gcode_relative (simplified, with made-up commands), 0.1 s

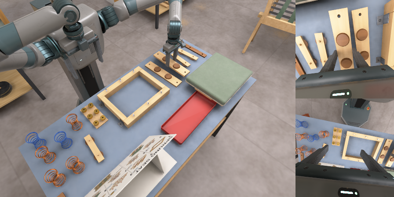R 415 -150 1192, 0 0 -100, 0 100 0, 128. L 503 365 911, 1 0 -100, -6 -100 0, 57. Base. Camera 1018 -389 1771, -41 41 -82, 73 68 -2

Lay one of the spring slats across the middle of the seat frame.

T2 G91 G1 X-1.0 Y-24.7 Z14.6 A0.0 B0.0 C0.0 S45.0
